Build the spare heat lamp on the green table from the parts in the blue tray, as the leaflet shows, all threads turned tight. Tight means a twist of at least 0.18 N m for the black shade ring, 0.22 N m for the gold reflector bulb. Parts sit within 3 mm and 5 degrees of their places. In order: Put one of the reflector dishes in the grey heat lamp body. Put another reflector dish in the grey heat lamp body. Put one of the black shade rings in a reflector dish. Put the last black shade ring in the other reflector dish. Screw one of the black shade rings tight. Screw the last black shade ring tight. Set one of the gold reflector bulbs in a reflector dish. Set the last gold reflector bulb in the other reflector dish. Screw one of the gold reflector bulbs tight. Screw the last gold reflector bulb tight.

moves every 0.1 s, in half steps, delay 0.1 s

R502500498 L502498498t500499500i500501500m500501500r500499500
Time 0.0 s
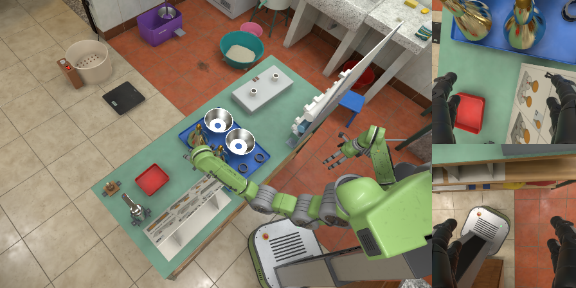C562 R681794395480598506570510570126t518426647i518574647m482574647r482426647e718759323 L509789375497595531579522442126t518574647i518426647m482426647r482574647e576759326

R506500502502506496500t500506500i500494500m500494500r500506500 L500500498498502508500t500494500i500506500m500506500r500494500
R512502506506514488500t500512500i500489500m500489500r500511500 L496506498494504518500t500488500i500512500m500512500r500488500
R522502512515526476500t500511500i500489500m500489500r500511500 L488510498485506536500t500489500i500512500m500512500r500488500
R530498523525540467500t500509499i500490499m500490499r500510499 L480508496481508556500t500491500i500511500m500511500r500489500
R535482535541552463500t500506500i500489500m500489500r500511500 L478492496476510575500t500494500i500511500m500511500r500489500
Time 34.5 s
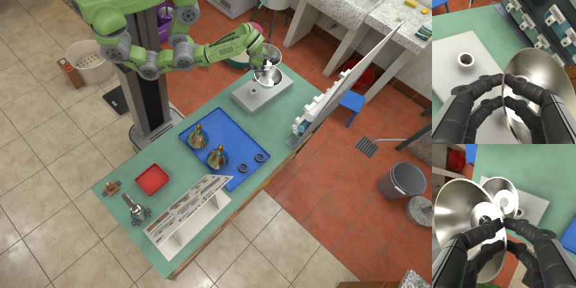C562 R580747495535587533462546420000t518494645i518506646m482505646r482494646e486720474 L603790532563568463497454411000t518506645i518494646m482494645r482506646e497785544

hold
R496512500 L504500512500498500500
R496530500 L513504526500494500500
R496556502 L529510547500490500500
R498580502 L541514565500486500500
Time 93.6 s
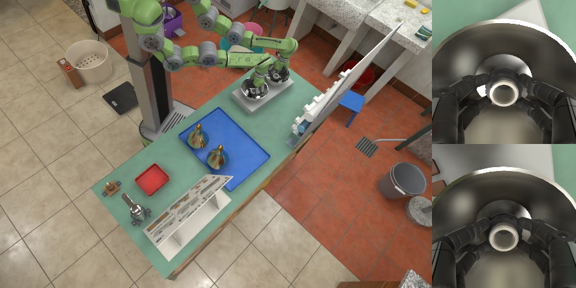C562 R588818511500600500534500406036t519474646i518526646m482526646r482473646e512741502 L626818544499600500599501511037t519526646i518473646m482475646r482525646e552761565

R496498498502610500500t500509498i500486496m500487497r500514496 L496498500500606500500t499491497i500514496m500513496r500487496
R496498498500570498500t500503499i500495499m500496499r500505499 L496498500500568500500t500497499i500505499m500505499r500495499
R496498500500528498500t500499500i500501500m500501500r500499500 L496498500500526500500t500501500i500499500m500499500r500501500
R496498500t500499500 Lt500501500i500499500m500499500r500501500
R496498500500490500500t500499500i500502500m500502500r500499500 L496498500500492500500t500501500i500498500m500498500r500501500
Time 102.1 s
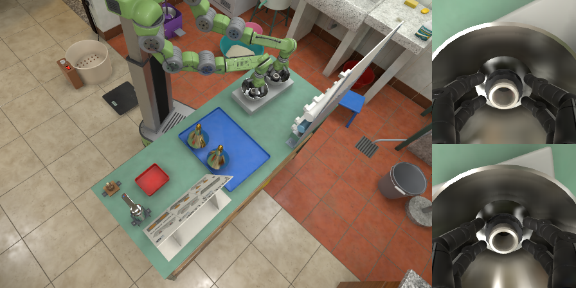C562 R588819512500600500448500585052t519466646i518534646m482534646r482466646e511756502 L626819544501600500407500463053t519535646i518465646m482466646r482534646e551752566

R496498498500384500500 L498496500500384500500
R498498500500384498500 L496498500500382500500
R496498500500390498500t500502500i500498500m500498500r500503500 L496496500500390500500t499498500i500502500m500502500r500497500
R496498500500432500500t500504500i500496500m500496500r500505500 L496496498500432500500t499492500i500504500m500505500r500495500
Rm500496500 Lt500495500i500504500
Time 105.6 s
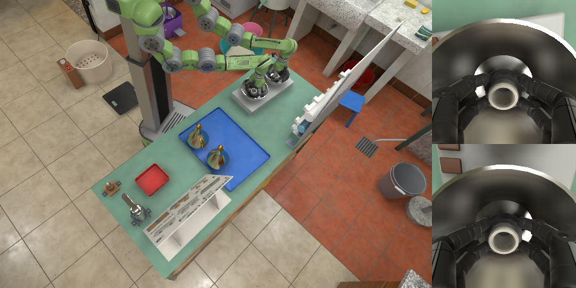C562 R588820511500600500564500423036t519474646i518526646m482526646r482474646e511751502 L626820544500600500591500542037t519525646i518473646m482473646r482525646e552762566

R494498500500614500500 L496498500500618500500
R496498500500614500500 L496498500502618500500
R496498500500608500500t500509497i500487496m500487496r500514496 L498498500500610498500t500492498i500511497m500512497r500489497
R496498500500570500500t500503499i500496499m500495499r500505499 L498498500500572498500t500497499i500504499m500504499r500496499
R496498500500528500500t500499500i500501500m500501500r500499500 Lt500501500i500499500m500499500r500501500
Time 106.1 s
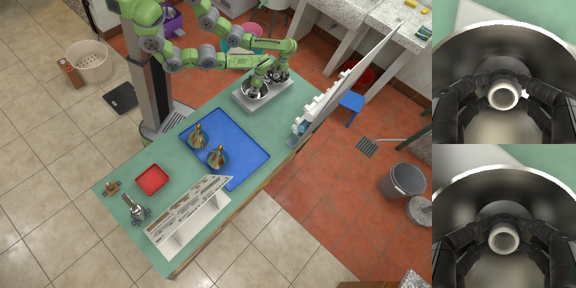C562 R588820511500600500470500405037t519474646i518526646m482526646r482474646e511746502 L626820544500600500583500444037t518526646i518473646m482473646r482525646e551764566

R496498500500504500500t500499500i500501500r500499500 Lt500501500i500499500m500499500r500501500
R496498500500490500500t500498500i500502500m500502500r500499500 L498498502500490500500t500502500i500499500m500498500r500502500
R496498500500450500500t500498500i500502500m500502500r500498500 L498498502500450500500t500502500i500498500m500498500r500502500
R496498500500406500500t500495500i500505500m500506500r500495500 L498498500500408500500t500506500i500494500m500495500r500507500
R498498498500384498500t499494500i500505500m500506500r500495500 L496498500500386500500t500506500m500494500r500508500
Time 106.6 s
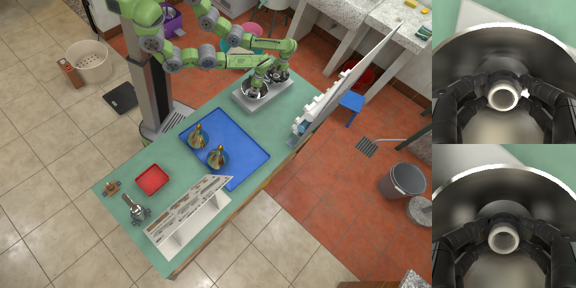C562 R588820511500600500488500401043t519470646i518529646m482529646r482470646e511745502 L626820545500600500592500461043t519529646i518470646m482469647r482529646e552764566

R498498498500382498500t500496500 L496496498500384500500i500497500m500496500r500505500
R496500498500382500500 L496496498500384500500m500499500
R496498498500380500500i500501501 L496498498500382500500
R498498498500380500500i500501501 L496498500500382500500
R498498500500382500500 L496498500500384500500
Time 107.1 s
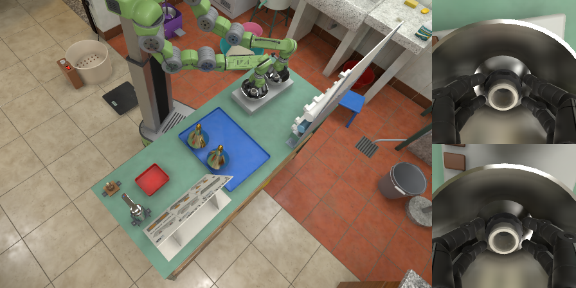C562 R588820511500600500583500444053t519466646i518534646m482534646r482466646e511750502 L626820544500600500578500562052t519534646i518466646m482465647r482534646e551761566

R498498500500382500500 L496498500500384500500
R498498500500382500500 L496498500500382500500
R498498500500382500500 L496498500500382500500
R496498500500382500500 L498498498500384500500
R496498500500382498500 L498498500500384500500
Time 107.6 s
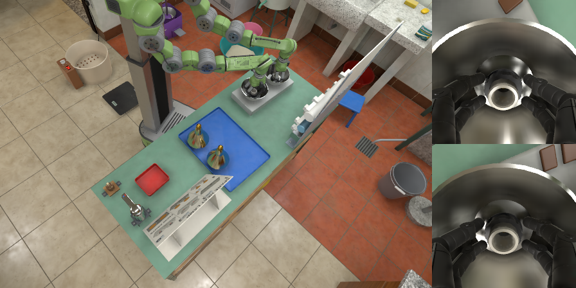C562 R588820511500600500588500547053t519466646i518534647m482534646r482466646e511753502 L626820545500600500482500598052t519534646i518466646m482465647r482534646e551757566

R496500498500382500500 L496496498498382500500
R496500498500380500500 L496496500498382500500
R498498500500382500500 L496498500500384500500
R496498500500382500500 L496498500500384500500
R498496500500382498500 L496498498500384500500
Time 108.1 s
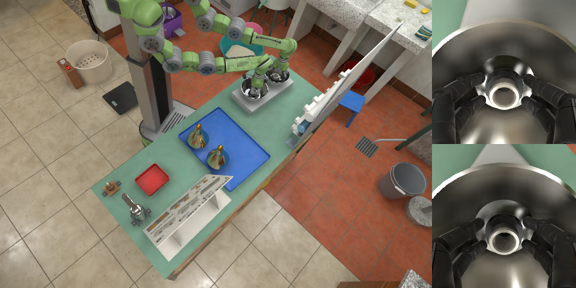C562 R588820512500600500499500600053t519466646i518534647m482534646r482466646e511757502 L626820544500600500405500531052t519534646i518466646m482465647r482534646e551752566

R496498498500380498500 L498498500500382500500
R496500500500382500500 L498496500500382500500
R496498500500382500500 L496496500500384500500
R496498500500382500500 L496496500500384500500
R496498498500382498500 L496498500500384500500
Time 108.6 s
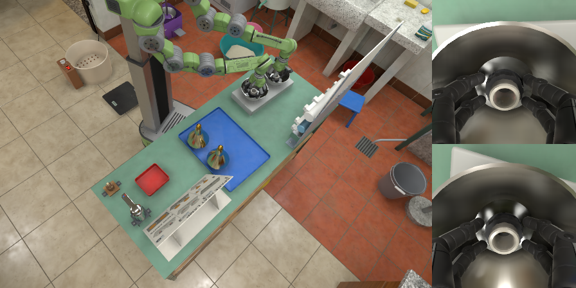C562 R588820512500600500411500545053t519466646i518534647m482534646r482466646e511760502 L626820545500600500427500431052t519534646i518466646m482465647r482534646e552747566

R498498498500390498500t500502501i500497500m500498501r500502501 L498498498500390500500t500498500i500502500m500503500r500497500
R496498498500430500500t500508501i500495500m500496501r500505501 L498498498500432500500t500495500i500505500m500505500r500495500
Rt500505500i500495500m500495500r500505500 Lm500505500
Rt500505500i500495500m500495500r500506500 L496498500t500496500i500505500m500505500r500495500
Rt500504500i500495500m500495500r500505500 Lt500496500i500504500m500505500r500495500
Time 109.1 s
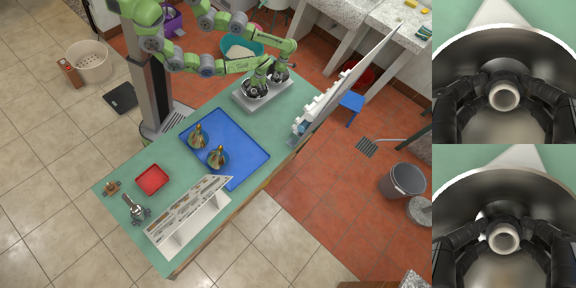C562 R588820511500600500402500483043t519471647i518530647m482530647r482470647e511761502 L626820544500600499482499402044t519530646i518470646m482470647r482530647e552743566

Rt500503499i500496499m500497499r500504499e504524500 Lt500499500i500501500m500501500r500498500e494550502
Rt500507498i500489497m500489497r500511497 Lt500497499i500505499m500506498r500494498e494550502
Rt500512496i500482495m500482495r500519494 Lt500492498i500513497m500514496r500486496
Rt500514496i500481494m500481494r500520493 Lt500487496i500519494m500520494r500480494
R496498500500508500500 L496496500500506498500e502508498
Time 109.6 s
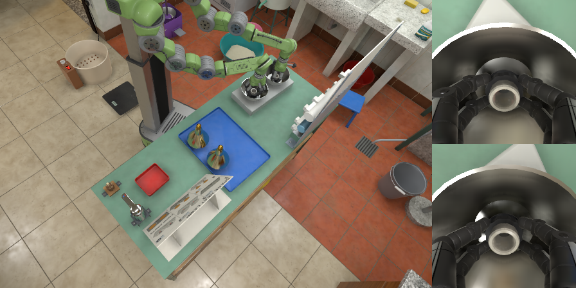C562 R588820511500600500401500483036t519474646i518526646m482527646r482473646e511765502 L626820544500600499481499402037t519527646i518474646m482473646r482528646e552743566

R498498500500546498500e504496500 L496496500500544498500t500490497i500514496m500515496r500484496e498538500
R496498500500588498500t499512496r500519494e502494500 L496496500502586500500t500493498i500511497m500512497r500487497e500554500
R496498500500608500500 L496496500502608500500t500492498i500512497m500513497r500486497
R496498500500612500500 L498496500500610500500t499491498i500514496m500515496r500484496
R496498500500614500500 L498496500500610500500t499489497i500516495m500517495r500482495
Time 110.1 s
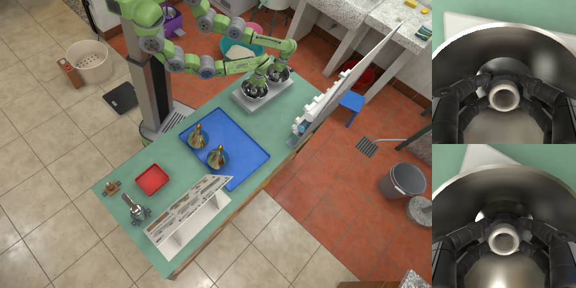C562 R588820511500600500411500545036t519475646i518526646m482527646r482474646e511764502 L626820544500600500427500431036t519526646i518474646m482474646r482528646e551752566

R498498500500614498500 L498496500500612500500m500518494r500480494
R498498498500612498500 L496496500500612500500i500516495
R496498498502612500500 L496496500500612500500
R496498498502614500500 L496496500502610500500
R496498498500614500500 L496496498502610500500
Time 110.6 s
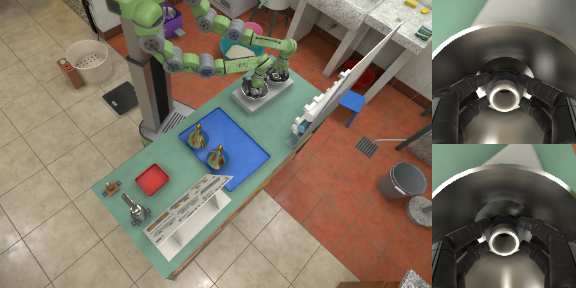C562 R588820512500600500494500600036t519475646i518526646m482527646r482474646e511761502 L626820544500600500404500527036t519526646i518474646m482474646r482528646e551755566

R496498498500612500500 L498496498500612500500
R496498498500612500500 L498496500500612500500
R496498500500612500500 L498496500502610500500
R496498498500614500500 L498496500502610500500
R496498498500614500500 L498496500500610500500
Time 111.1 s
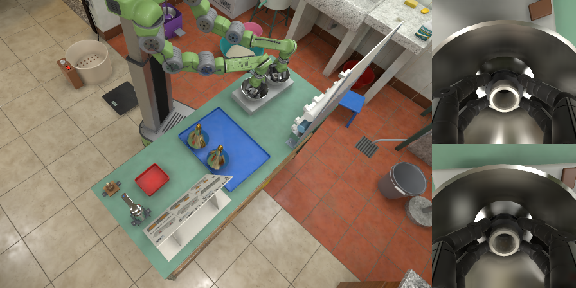C562 R588820512500600500583500556036t519475646i518526646m482527646r482474646e511757502 L626820544500600501472499596036t519526646i518474646m482474646r482528646e551758566

R496498498500612500500 L496496500500612500500
R496498498500612500500 L496496500502612498500
R496498498500614500500 L496496500502612498500
R496498498500614500500 L496496500502610500500
R496498498500606498500 L498498500502604500500
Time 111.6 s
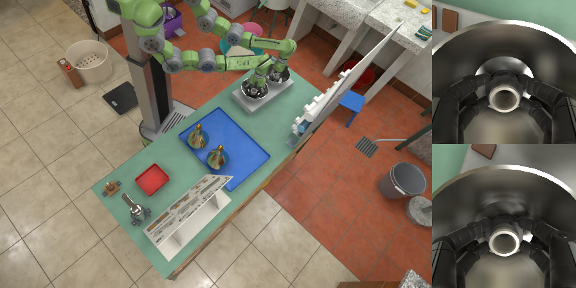C562 R588820512500600500590500457036t519475646i518526646m482527646r482474646e511752502 L626820544501600501568499574036t519526646i518474646m482474646r482528646e551762566

R496498498500566498500 L498496500500576500500
R496498498500524500500 L496496500500544500500
L496496500500528498500t500491498i500514496m500515496r500484496
L496496500500524498500t500493498i500511497m500512497r500487497
L496496500500524500500
